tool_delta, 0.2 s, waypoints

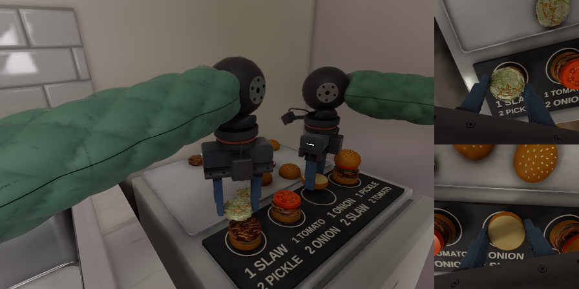R 215 289 475, 0 100 1, 64 0 77, 53. L 23 258 344, 0 100 0, 99 0 13, 52. Base. Camera 337, -2 37 93, 100 5 0

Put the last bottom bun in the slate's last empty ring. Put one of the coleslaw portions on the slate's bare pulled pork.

R484490514500500498499 L485510511500500496499 B500500500
